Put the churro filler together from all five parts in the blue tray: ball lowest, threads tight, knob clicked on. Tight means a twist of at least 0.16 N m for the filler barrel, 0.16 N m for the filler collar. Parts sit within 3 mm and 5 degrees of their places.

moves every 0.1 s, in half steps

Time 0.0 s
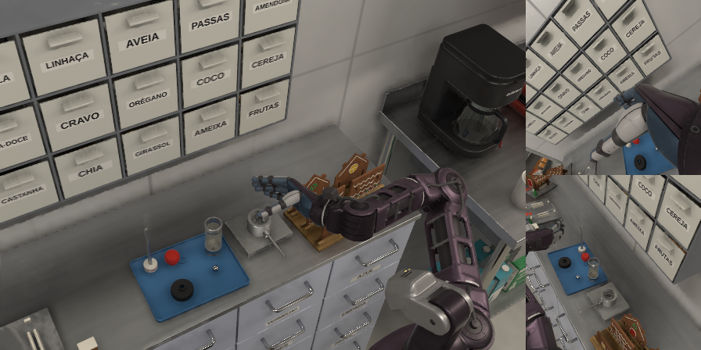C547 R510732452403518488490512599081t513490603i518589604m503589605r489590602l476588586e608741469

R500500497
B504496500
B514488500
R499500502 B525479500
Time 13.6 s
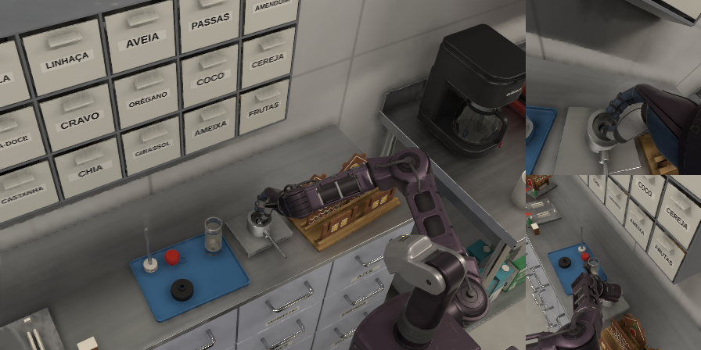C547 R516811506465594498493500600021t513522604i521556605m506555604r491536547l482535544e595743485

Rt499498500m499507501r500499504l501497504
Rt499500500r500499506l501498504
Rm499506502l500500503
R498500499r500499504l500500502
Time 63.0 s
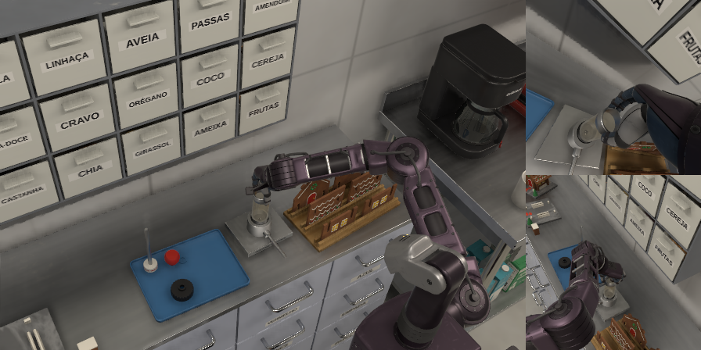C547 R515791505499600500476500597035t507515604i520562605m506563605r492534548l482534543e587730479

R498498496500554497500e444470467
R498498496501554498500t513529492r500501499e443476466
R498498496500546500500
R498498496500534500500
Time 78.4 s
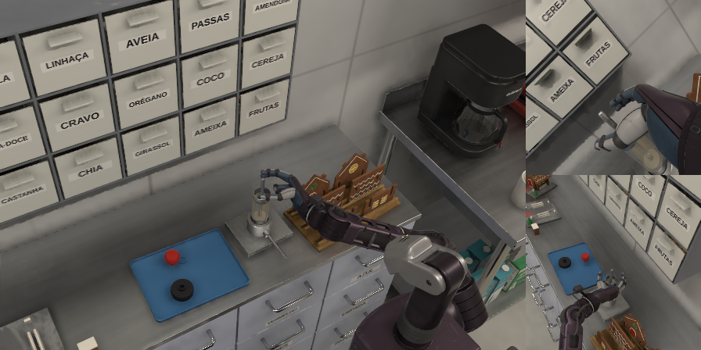C547 R516782505401506510510500599063t512501605i520577606m506576606r492534552l482533547e620800472

Rr500500502l501499503
R500492497501498496500r500500502
R501476498505494491500
R503454497510488485500r500500502l500500501
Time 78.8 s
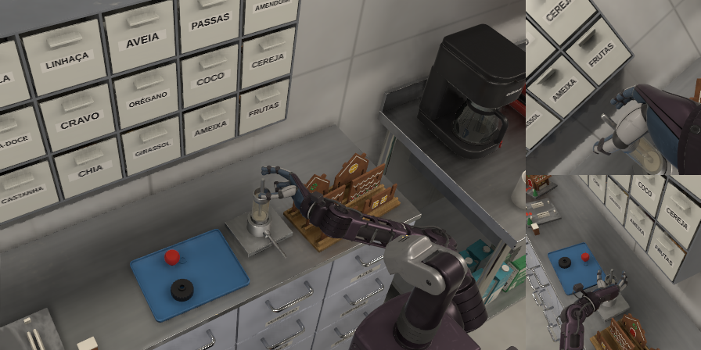C547 R516779505401510508508498600068t512499605i520580606m506579606r492534554l482533549e620798473

R504434495515482479500
R501430493516480474500
R495436488517478473500r500500501
R484452479519476471500
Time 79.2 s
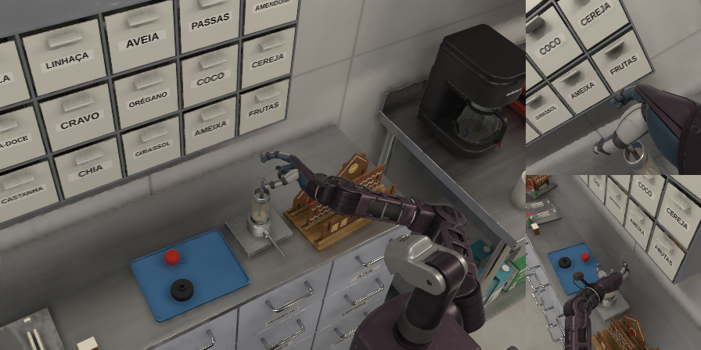C547 R516767503404526496493486599068t512499605i520580606m506579606r492534555l482533550e623784480

R476470472520476470500e494430523
R467488465520478470500e479442519
R460502457519478471500
R453518451519476471500
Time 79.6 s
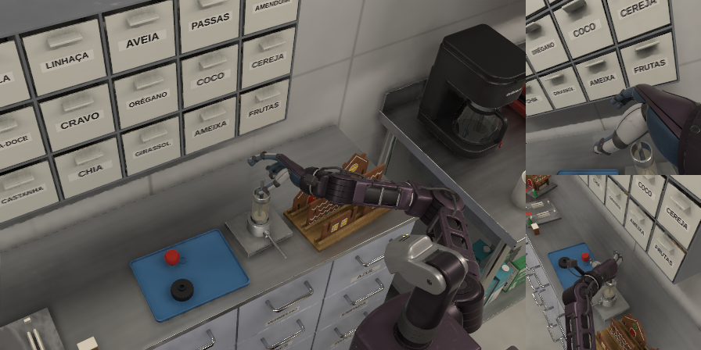C547 R509766496412546487474477594068t512499605i520580606m506579606r492534555l482533550e619773484

R445528447519476471500
R442534444519476471500
R442536442519478471500
R442538442520478470500e435474503
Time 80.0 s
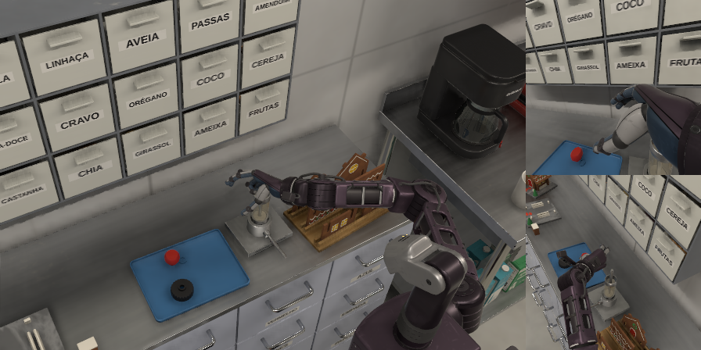C547 R499774485426564481455473585068t512499605i520580606m506579606r492534555l482533550e608769486

R440538440520478470500e428472500
R441538443519478471500e426472496
R442538442517478470500
R442536442519476471500
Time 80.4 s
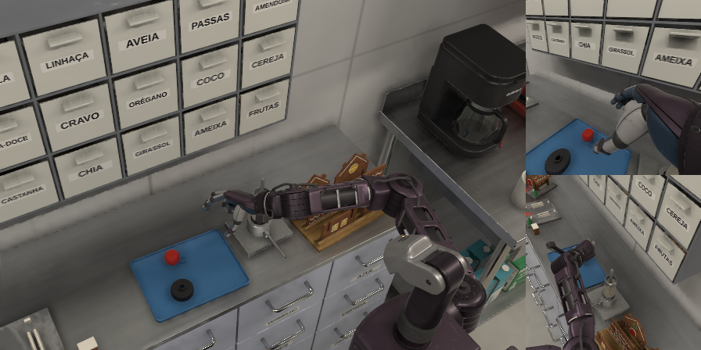C547 R487782474444580480437474573068t512499605i520580606m506579606r492534555l482533550e594764485

R440536440519476471500
R442538442519478471500
R443538443519478471500e416472470
R448542447519478471500
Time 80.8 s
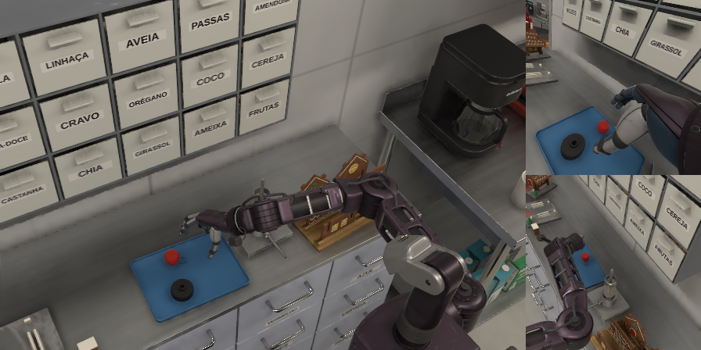C547 R477791463464592483421480559068t512499605i520580606m506579606r492534555l482533550e577759480

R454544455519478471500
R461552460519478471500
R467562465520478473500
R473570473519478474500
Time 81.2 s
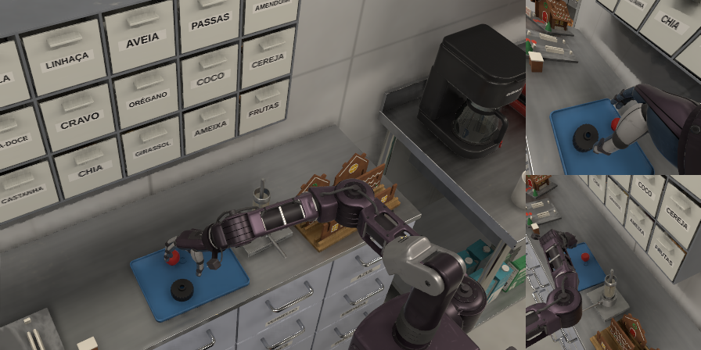C547 R470802456485599492410490543068t512499605i520580606m506579606r492534555l482533550e563758472

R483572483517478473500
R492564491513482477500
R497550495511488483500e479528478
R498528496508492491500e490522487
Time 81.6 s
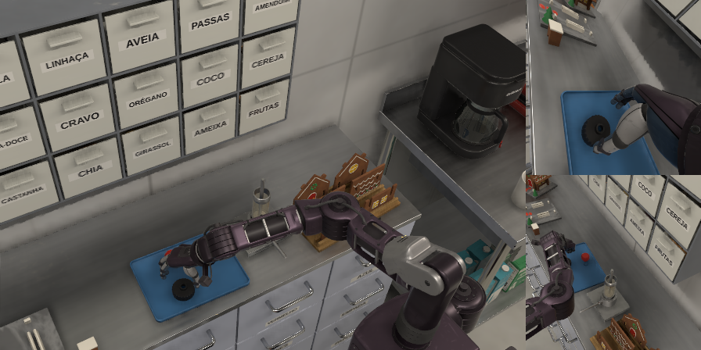C547 R468814455500600499405500533068t512499605i520580606m506579606r492534555l482533550e556762466

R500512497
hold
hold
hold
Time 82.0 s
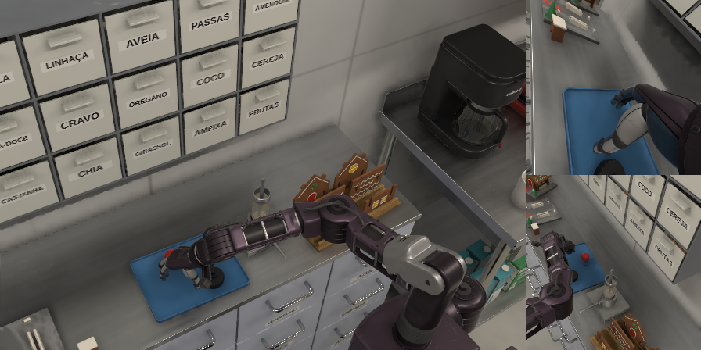C547 R468815455501600500405500531068t512499605i520580606m506579606r492534555l482533550e555763465

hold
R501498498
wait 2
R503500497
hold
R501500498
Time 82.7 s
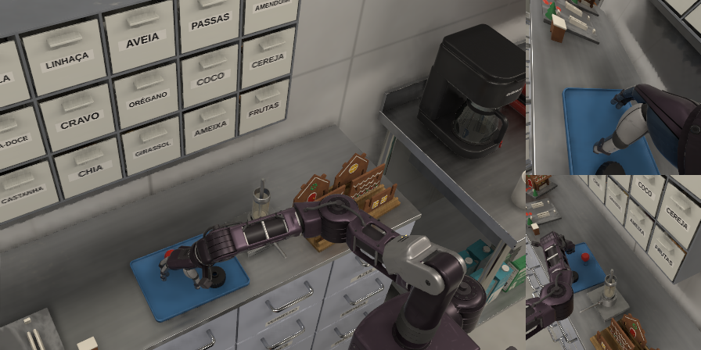C547 R469815455500600500405500531068t512499605i520580606m506579606r492534555l482533550e556763466

R503498500
R512496505500494500500
R524494509500488500500
R540492520500478500500
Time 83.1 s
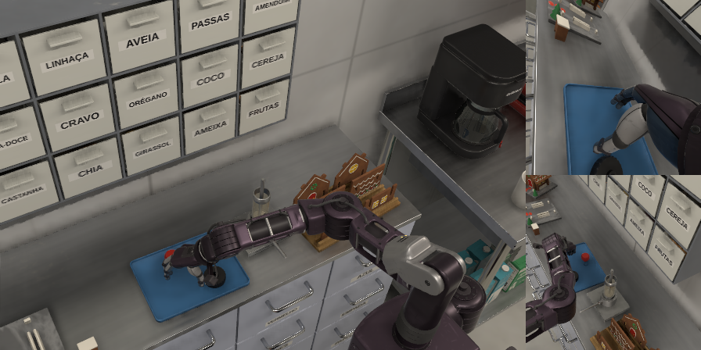C547 R471814456500600500404500526068t512499605i520580606m506579606r492534555l482533550e558763468

R552490525500470500500
R557490529500466500500
R555492527499464502500
R552496525500466500500
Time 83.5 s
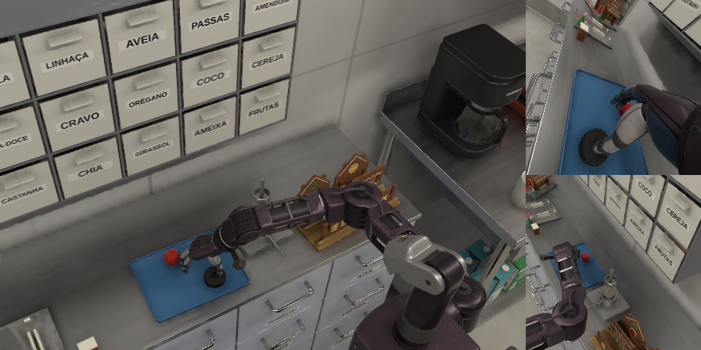C547 R482813462499600500400499503068t512499605i520580606m506579606r492534555l482533550e570763476

R546500523500470500500
R533508514500478500500
R518514507500486500500
R506512499
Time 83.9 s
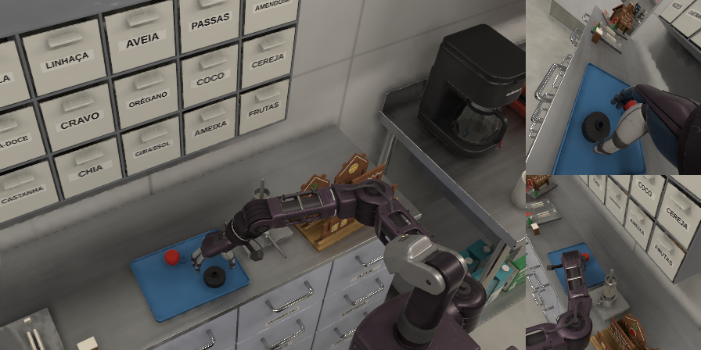C547 R488815465499600500401499490068t512499605i520580606m506579606r492534555l482533550e577765479

hold
hold
hold
R500514497498498499500
R500528497e497506497
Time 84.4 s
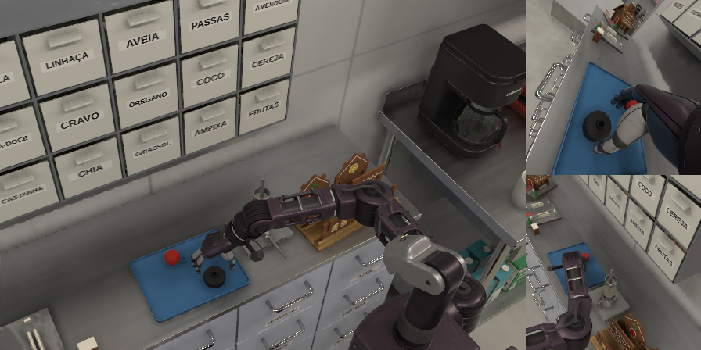C547 R488816465500600500401500489068t512499605i520580606m506579606r492534555l482533550e577766479

R500536497e495514496
R498532499501500498500
R500530497
R500524497
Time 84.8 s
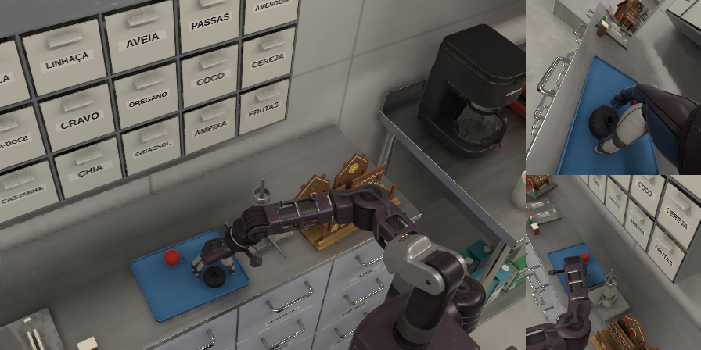C547 R488822466501600500401501488068t512499605i520580606m506579606r492534555l482533550e576769479

R500514497
hold
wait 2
Rt500505500i500496500m500496500
hold
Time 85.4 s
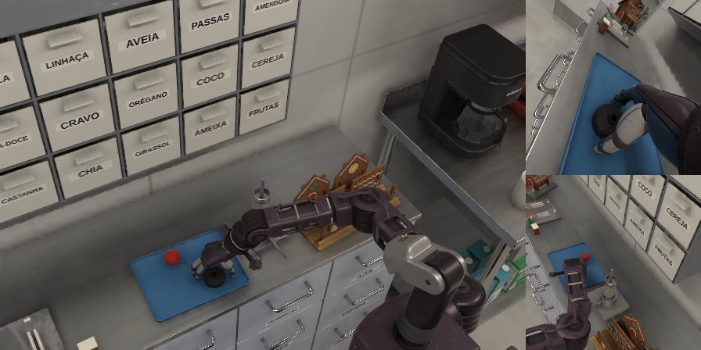C547 R488824466501600500401501489067t512499605i520579606m506579606r492534555l482533550e576770478

Ri500496500m500495500
R500500497t500504500i500496500m500495500
Rt500504500i500496500m500495500
Rt500504500i500496500m500495500
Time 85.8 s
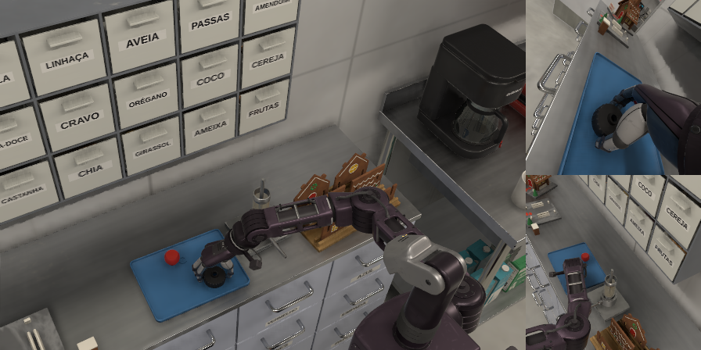C547 R488825466501600500401501489055t513505605i520573606m505572606r492534555l482533550e576770478

Rt500504500i500496500m500495500
Rt500504500i500496500m500495500
Rt500499500i500496500m500500499
Ri500495500
Rt500505500i500499500m500497499
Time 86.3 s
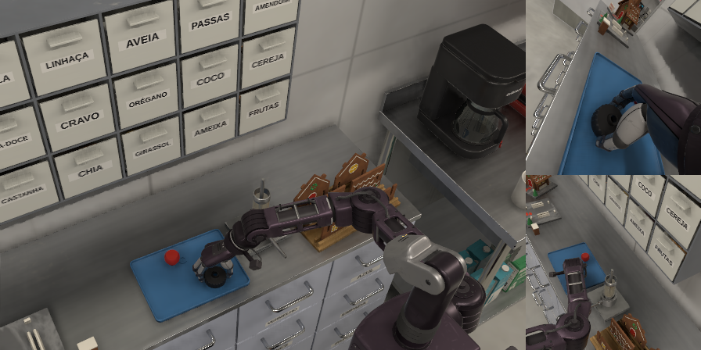C547 R488825465501600500401501489051t513505605i520569606m505570605r492534555l482533550e576770478

Rt501516499i499496499m500492499r500500498l500500499
Rt502525497i499492499m500489498l501500498
Rt502524496i499490499m500489498r500500497
R500488497500498500500t501524496i499488499m500487498l501500498
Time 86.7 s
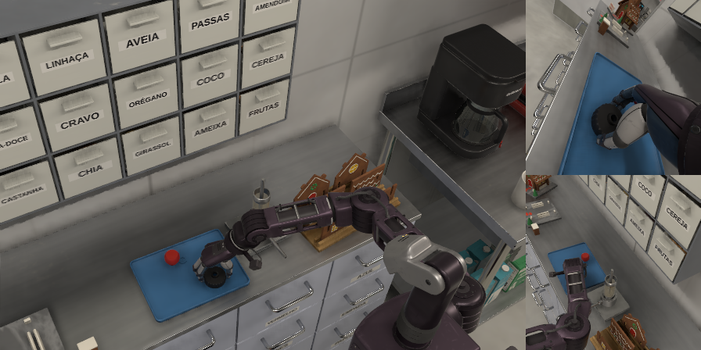C547 R488825465501600500401501489047t513509605i520569605m505569605r492534553l483533548e576770478

R500468497500496500500r500500498l500500498
R500440497500492500500m500486497r500500498l500500498
R501414498500488500500r500500498l500500498
R506396505500486500500
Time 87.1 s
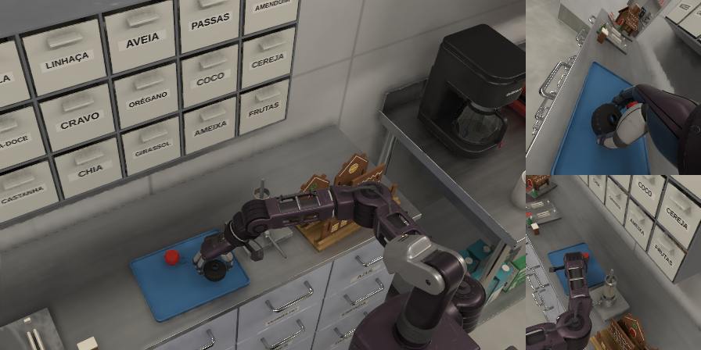C547 R488814466500600500401500484047t513509605i520569605m506568605r492534551l482533546e576765479

R514390517500484500500m499487497r500500498l500500498e512444510
R523394532500484500500e518446512
R533400545500484500500e525452510
R541412557501484498500r499501498l500501499
